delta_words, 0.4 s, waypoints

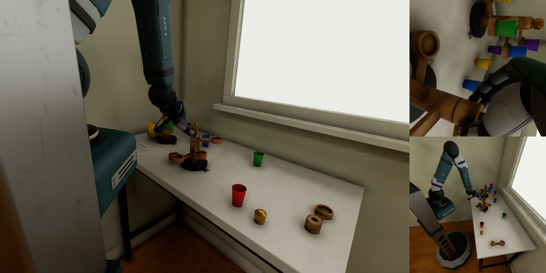R -29 240 706, 69 69 22, -39 10 92, 28, tips 15 22 125, 20 65 125, 4 64 125. Base. Camera 367, 2 33 94, 100 -6 0

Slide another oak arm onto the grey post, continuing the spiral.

R down 1 near 1 tipnear 1 close 13t500499500i500501500m500500500 B500500500
